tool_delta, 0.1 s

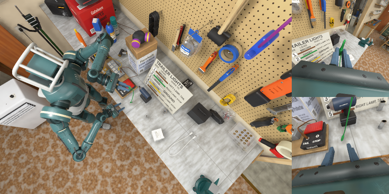R -208 1195 320, 63 54 56, 66 2 -76, 40. L -106 795 325, 91 37 -21, -23 1 -97, 11. Base. Camera 1274, 0 95 32, 100 0 0

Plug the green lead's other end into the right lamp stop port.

R503503513503499505500 L500500500500500500490 B500500500
